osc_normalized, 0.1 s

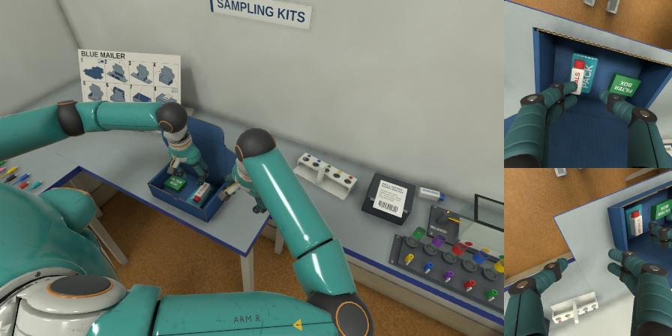R 430 -226 157, 16 22 -96, 26 93 25, 59, tips 0 -39 145, 12 38 147, -12 37 146. L 457 -19 96, 8 2 -100, -21 98 0, 32, tips 0 25 146, 12 -23 147, -12 -24 147. Base. Camera 63 -462 724, 59 35 -72, 50 -87 -1

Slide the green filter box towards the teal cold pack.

[0.000, 0.000, 0.000, 0.000, 0.000, 0.000, 0.06, 0.000, 0.000, 0.000, 0.000, 0.000, 0.000, 0.000, 0.000, 0.000, -0.007, 0.065, 0.019, -0.023, 0.004, 0.210, 0.50, 0.000, 0.000, 0.000, 0.000, 0.000, 0.000, 0.000, 0.000, 0.000, 0.000, 0.000, 0.000]
